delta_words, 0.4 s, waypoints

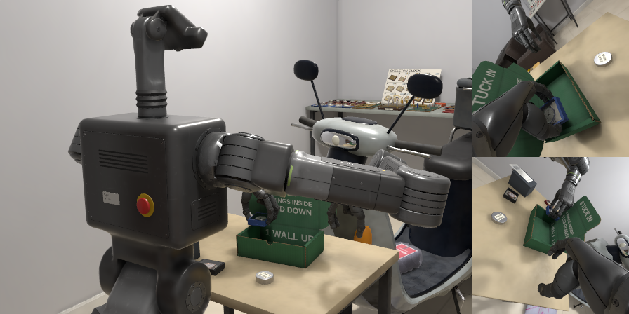R 272 502 1318, 1 99 12, -65 -9 76, 63, tips 14 7 124, 24 85 125, 6 85 125, -10 41 66, -21 39 59. L 47 523 1489, 4 99 10, -90 -1 43, 51, tips 15 -13 124, 24 -79 125, 7 -79 125, -10 -43 56, -22 -42 50. Base. Camera 1407, -1 22 98, 100 4 0

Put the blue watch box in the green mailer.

R right 0 close 1t500500500i500500500m500500500r500500499l499500499 L right 22 near 4 cw 5 close 15t502486498i499507499m500507498r500500500l500500500 B500500500
